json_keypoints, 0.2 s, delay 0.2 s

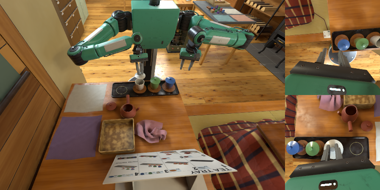R 439 -125 168, 49 8 -87, 17 -99 1, 16. L 468 160 219, -1 0 -100, -26 -97 0, 40. Base. Camera 1104 -180 725, -64 7 -76, 9 100 2
{"right": {"points": [379.8, -134.1, 271.7, 435.9, -106.8, 167.7, 442.0, -142.4, 167.9]}, "left": {"points": [468.7, 160.0, 339.3, 460.2, 131.1, 219.3, 475.8, 189.3, 219.3]}, "base": [0.0, 0.0, 0.000]}

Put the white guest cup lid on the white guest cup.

{"right": {"points": [377.7, -136.2, 253.5, 434.3, -112.3, 149.4, 439.3, -141.1, 149.6]}}
